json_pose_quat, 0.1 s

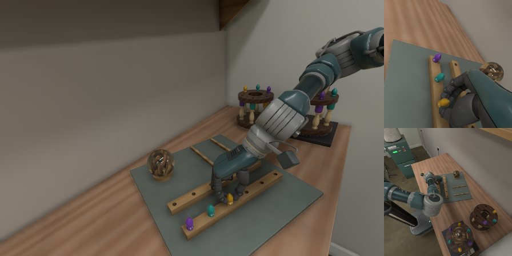R 456 -15 51, 0 0 -100, 82 57 0, 9, tips 16 34 124, 24 60 126, 6 56 125, -10 40 61, -21 40 55. Base. Camera 300 300 421, 57 -70 -44, -80 -60 -9
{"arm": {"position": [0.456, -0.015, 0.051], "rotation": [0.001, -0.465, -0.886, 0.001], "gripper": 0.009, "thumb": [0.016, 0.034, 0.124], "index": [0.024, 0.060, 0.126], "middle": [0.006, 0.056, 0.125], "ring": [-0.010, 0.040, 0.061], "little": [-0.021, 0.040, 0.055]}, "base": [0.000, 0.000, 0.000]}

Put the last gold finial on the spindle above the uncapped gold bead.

{"arm": {"position": [0.457, -0.016, 0.065], "gripper": 0.000, "thumb": [0.017, 0.046, 0.120], "index": [0.022, 0.052, 0.123], "middle": [0.006, 0.050, 0.122], "ring": [-0.010, 0.040, 0.060], "little": [-0.020, 0.040, 0.054]}}
